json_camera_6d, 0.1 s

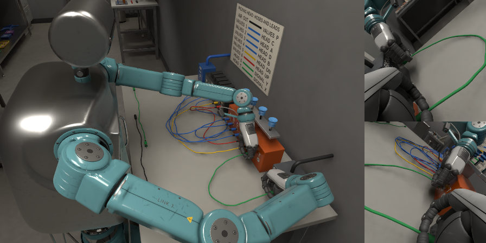R 281 236 819, -7 73 68, -11 -69 72, 0, tips 18 38 106, 22 51 108, 7 45 62. L 237 133 958, -3 81 59, -31 -57 76, 0, tips 18 -38 105, 19 -52 107, 7 -44 63. Base. Camera 716, 0 -80 -60
{"right": {"position": [0.281, 0.236, 0.819], "rotation": [-0.991, 0.023, -0.131, -0.111, -0.687, 0.719], "gripper": 0.000, "thumb": [0.018, 0.038, 0.106], "index": [0.022, 0.051, 0.108], "middle": [0.007, 0.045, 0.062]}, "left": {"position": [0.237, 0.133, 0.958], "rotation": [-0.951, 0.163, -0.264, -0.309, -0.566, 0.764], "gripper": 0.000, "thumb": [0.018, -0.038, 0.105], "index": [0.019, -0.052, 0.107], "middle": [0.007, -0.044, 0.063]}, "base": [0.000, 0.000, 0.000]}

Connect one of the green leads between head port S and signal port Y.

{"right": {"position": [0.290, 0.234, 0.820], "rotation": [-0.991, 0.024, -0.131, -0.111, -0.687, 0.719], "gripper": 0.000, "thumb": [0.019, 0.051, 0.099], "index": [0.022, 0.040, 0.100], "middle": [0.007, 0.045, 0.062]}, "left": {"position": [0.246, 0.131, 0.961], "rotation": [-0.950, 0.163, -0.265, -0.310, -0.566, 0.764], "gripper": 0.000, "thumb": [0.019, -0.049, 0.099], "index": [0.021, -0.042, 0.101], "middle": [0.007, -0.044, 0.063]}, "base": [0.000, 0.000, 0.000]}
